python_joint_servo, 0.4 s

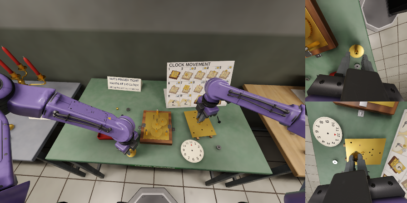R joints 89 60 84 109 -62 -101 -26, 479 -248 147, 0 0 -100, 96 28 0, 11. L joints 115 30 44 129 -75 -60 -17, 344 108 78, 0 0 -100, -83 55 0, 34. Torso joints 805. Base. Head 0 50. Camera 127 0 697, 64 0 -77, 0 -100 0
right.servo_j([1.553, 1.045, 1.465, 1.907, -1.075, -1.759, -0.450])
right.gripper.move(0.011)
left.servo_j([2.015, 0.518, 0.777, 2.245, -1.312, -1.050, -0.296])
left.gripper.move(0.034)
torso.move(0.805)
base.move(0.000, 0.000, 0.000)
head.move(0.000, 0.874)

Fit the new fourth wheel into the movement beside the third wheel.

right.servo_j([1.555, 1.045, 1.465, 1.907, -1.073, -1.761, -0.449])
right.gripper.move(0.000)
left.servo_j([1.960, 0.502, 0.754, 2.217, -1.384, -1.020, -0.280])
torso.move(0.804)
